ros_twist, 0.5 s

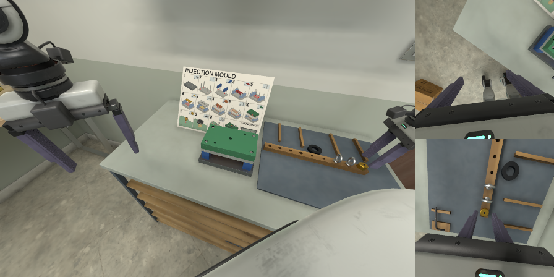R 190 -699 80, 0 0 -100, 75 -66 0, 42. L 436 115 224, 0 0 -100, 0 -100 0, 128. Base. Camera 145 -32 489, 65 -28 -70, -39 -92 0

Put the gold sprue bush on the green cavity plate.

right_twist: {linear: {x: -0.002, y: 0.002, z: -0.024}, angular: {x: 0.00, y: 0.00, z: 0.00}}
right_gripper: {position: 0.042}
left_twist: {linear: {x: 0.000, y: 0.000, z: 0.000}, angular: {x: 0.00, y: 0.00, z: 0.00}}
left_gripper: {position: 0.128}
cmd_vel: {linear: {x: 0.000, y: 0.000}, angular: {z: 0.000}}
